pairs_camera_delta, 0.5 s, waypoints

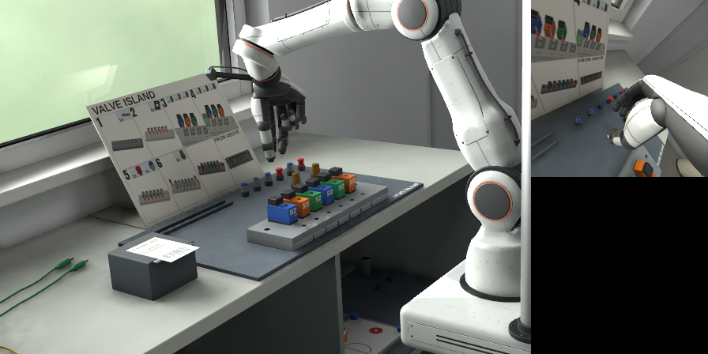R 20 -66 2057, 10 96 27, 24 -29 93, 44, tips 21 28 177, 34 94 178, 9 93 178, -14 57 94, -30 56 84. Base. Camera 656, -8 -95 -29

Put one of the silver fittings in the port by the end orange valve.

position x=-41 y=+9 z=+33 rotation rx=-1.8 ry=-32.0 rz=-8.0 grip=-21 thumb thumb_x=+0 thumb_y=+14 thumb_z=+0 index index_x=+0 index_y=-4 index_z=+1 middle middle_x=+0 middle_y=-3 middle_z=+0 ring ring_x=-1 ring_y=+0 ring_z=+0 little little_x=+1 little_y=+0 little_z=+0 | base forward=+0 left=+0 turn_left=+0.0
